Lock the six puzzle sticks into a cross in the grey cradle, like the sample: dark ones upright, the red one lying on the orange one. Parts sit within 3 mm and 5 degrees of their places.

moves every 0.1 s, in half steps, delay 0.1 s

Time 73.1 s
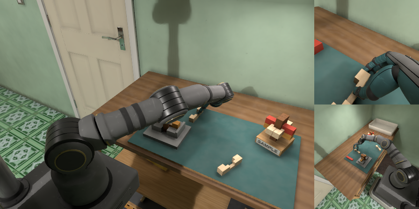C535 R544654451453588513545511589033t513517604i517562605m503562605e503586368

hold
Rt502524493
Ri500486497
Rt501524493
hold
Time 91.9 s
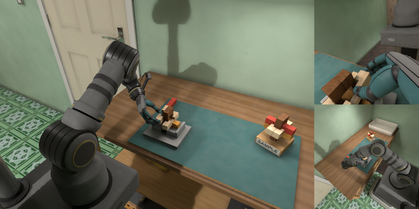C535 R495636418578558477469505405033t513517604i517562605m503562606e472563392

R502508499483514470500e462540538
R500508500482510466500e460544539
R500510500485506475500e467534528
R502510499
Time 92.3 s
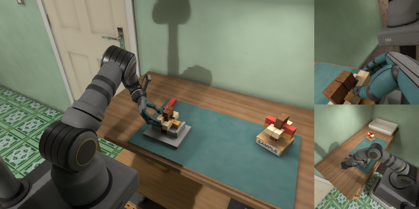C535 R496636418583545467462503408033t513517604i517562605m503562606e468568397

R500508500
R498504501
R498504501507498508500
R501504497513500519500
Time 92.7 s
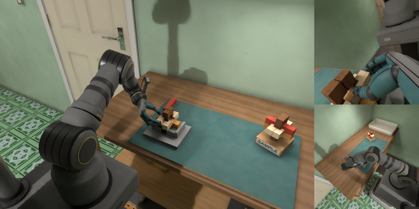C535 R496638418585539464461502408033t513517604i517562605m503562606e466571399

R507506496518500528500
R509510495519500530500
R507510496515500525500
R505510496510500518500
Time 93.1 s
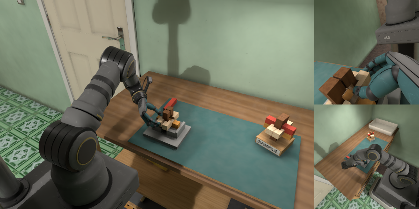C535 R496639417580550468460504408033t514517604i517562605m503562606e468567397

hold
hold
hold
hold
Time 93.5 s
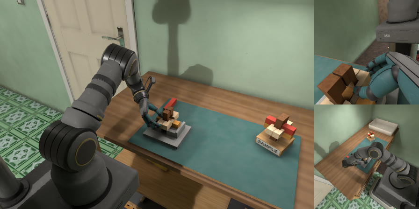C535 R497640417576558470460505408033t514517604i517562605m503562606e470566395

hold
Rt502517496i500489498m500493498
Rt500506499i500496499m500497499
Rt500499500i500501500m500501500
Rt499499500i500501500
